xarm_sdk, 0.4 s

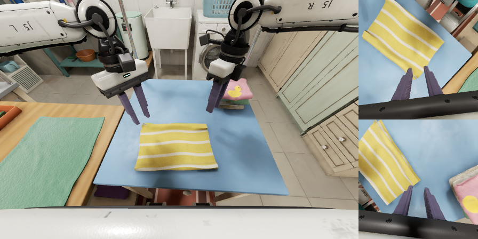R 454 -124 912, -10 8 -99, 73 -67 -13, 32. L 403 131 912, -14 -10 -98, -74 68 4, 32. Base. Head 0 52. Camera 145 0 1229, 61 0 -79, 0 -100 0
right.set_servo_cartesian([454.2, -123.9, 911.6, -172.8, 0.7, 47.5])
right.set_gripper_position(215)
left.set_servo_cartesian([402.6, 130.9, 912.1, 177.7, -9.7, -132.1])
left.set_gripper_position(214)
base.move(0.0, 0.0, 0.0)
head.move(0.1, 52.1)

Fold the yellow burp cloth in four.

right.set_servo_cartesian([454.0, -124.0, 911.3, -172.7, 0.8, 47.6])
left.set_servo_cartesian([401.8, 130.8, 911.5, 177.5, -9.8, -131.9])
base.move(-48.3, 0.0, 0.0)
